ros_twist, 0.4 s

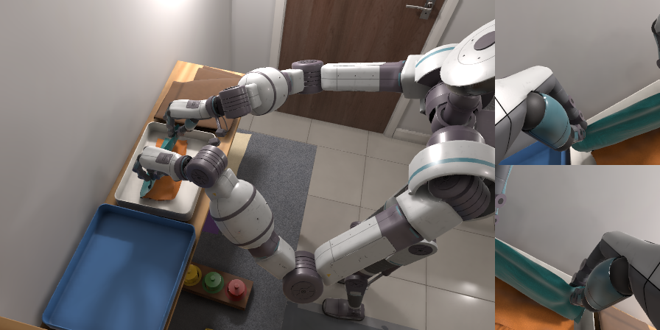R 810 87 453, 38 5 -93, 93 -3 37, 0, tips 19 48 154, 30 63 155, 5 63 155. L 817 271 476, 38 -8 -92, -93 2 -38, 0, tips 20 -48 153, 29 -58 153, 6 -61 153. Base. Camera 420 898 1522, 10 -57 -82, -97 -23 4

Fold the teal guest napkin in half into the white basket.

right_twist: {linear: {x: 0.005, y: -0.001, z: 0.000}, angular: {x: 0.00, y: 0.00, z: 0.00}}
right_gripper: {position: 0.000}
right_thumb: {thumb_x: 0.000, thumb_y: 0.000, thumb_z: 0.000}
right_index: {index_x: 0.000, index_y: 0.000, index_z: 0.000}
right_middle: {middle_x: 0.000, middle_y: 0.000, middle_z: 0.000}
left_twist: {linear: {x: 0.001, y: -0.001, z: 0.000}, angular: {x: 0.00, y: 0.00, z: 0.00}}
left_gripper: {position: 0.000}
left_thumb: {thumb_x: 0.000, thumb_y: 0.000, thumb_z: 0.000}
left_index: {index_x: 0.000, index_y: 0.000, index_z: 0.000}
left_middle: {middle_x: 0.000, middle_y: 0.000, middle_z: 0.000}
cmd_vel: {linear: {x: 0.000, y: 0.000}, angular: {z: 0.000}}
